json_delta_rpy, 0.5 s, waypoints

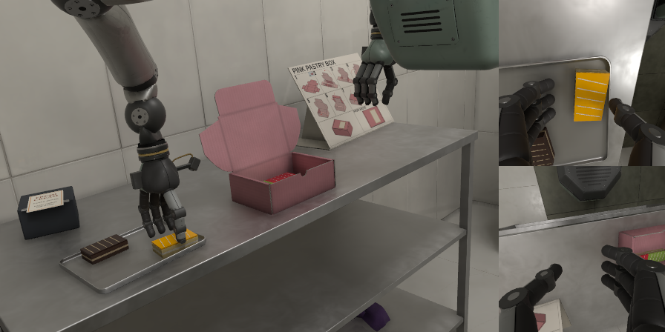R 416 -265 997, 1 18 -98, 4 98 18, 53, tips 0 -36 145, 23 35 147, 0 35 146, -23 34 147. L 469 349 839, -11 1 -99, -99 7 11, 73, tips 0 46 145, 23 -45 147, 0 -45 147, -23 -44 147. Base. Camera -317 743 1214, 76 -59 -29, -63 -77 -10

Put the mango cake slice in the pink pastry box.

{"right": {"position": {"x": -0.7, "y": -0.5, "z": 0.2}, "grip": 0.43, "thumb": {"thumb_x": 0.0, "thumb_y": -0.4, "thumb_z": 0.0}, "index": {"index_x": 0.0, "index_y": 0.6, "index_z": 0.0}, "middle": {"middle_x": 0.0, "middle_y": 0.4, "middle_z": 0.0}, "ring": {"ring_x": 0.0, "ring_y": 0.4, "ring_z": 0.0}}, "left": {"position": {"x": 2.9, "y": 0.0, "z": -16.8}, "rotation": {"roll": 0.1, "pitch": 0.1, "yaw": 0.0}, "grip": 0.53, "thumb": {"thumb_x": 0.0, "thumb_y": -6.1, "thumb_z": 0.0}, "index": {"index_x": 0.0, "index_y": 3.0, "index_z": -0.2}, "middle": {"middle_x": 0.0, "middle_y": 3.0, "middle_z": -0.2}, "ring": {"ring_x": 0.0, "ring_y": 3.0, "ring_z": -0.3}}, "base": {"forward": 0.1, "left": 0.1, "turn_left": 0.0}}
